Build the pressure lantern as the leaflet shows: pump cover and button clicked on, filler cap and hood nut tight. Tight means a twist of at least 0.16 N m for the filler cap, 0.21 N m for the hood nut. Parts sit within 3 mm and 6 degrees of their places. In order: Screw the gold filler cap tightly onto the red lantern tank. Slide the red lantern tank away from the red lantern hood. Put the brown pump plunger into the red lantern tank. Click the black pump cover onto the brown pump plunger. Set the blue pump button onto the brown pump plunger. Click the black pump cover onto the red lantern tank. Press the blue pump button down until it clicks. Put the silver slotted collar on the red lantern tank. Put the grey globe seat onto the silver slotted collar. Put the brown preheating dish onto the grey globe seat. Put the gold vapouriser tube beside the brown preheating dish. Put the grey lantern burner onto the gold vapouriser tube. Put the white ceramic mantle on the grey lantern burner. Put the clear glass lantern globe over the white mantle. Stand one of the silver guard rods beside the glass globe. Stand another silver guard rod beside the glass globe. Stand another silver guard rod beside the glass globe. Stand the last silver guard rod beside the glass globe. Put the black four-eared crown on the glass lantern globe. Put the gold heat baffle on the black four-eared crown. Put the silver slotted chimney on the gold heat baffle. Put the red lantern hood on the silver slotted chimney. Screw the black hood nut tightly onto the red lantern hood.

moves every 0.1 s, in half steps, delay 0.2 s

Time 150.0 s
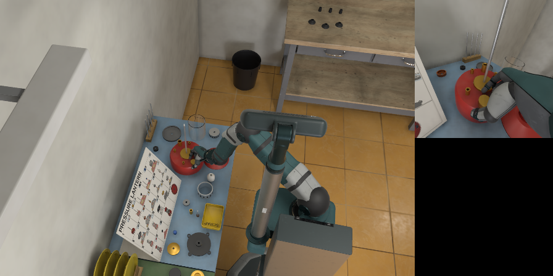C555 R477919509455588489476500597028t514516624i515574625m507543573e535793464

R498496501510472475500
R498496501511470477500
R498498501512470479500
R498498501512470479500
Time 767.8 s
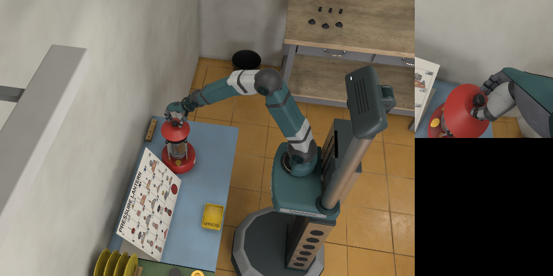C555 R460860525493599490419500559044t515517625i521576626m504576625e550752485

R499500498
R498502496
hold
hold
hold
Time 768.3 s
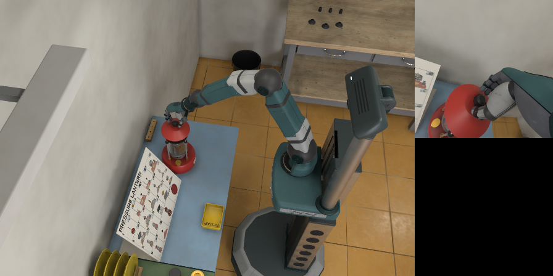C555 R459860525493599490419500559042t515518624i521575625m504576625e549752485

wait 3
R500500500502498499500
R500500500503494496500
R499500498508486494500
R499502498512480492500
R498502496516474492500
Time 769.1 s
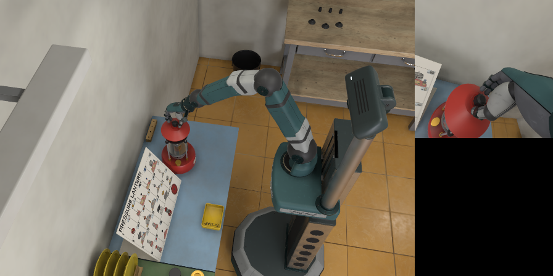C555 R459860525495599492418500557042t515518624i521575625m504576625e549752485

R498502496518472491500
R498502496516474492500
R498502496514476493500
R498500496512482496500
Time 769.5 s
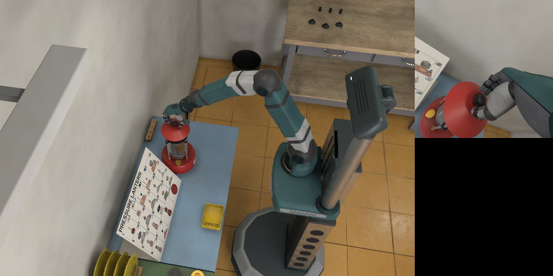C555 R459860525501600503409500541042t515518624i521575625m504576625e549753485

R499500498508490498500
hold
hold
R500500500500500500500
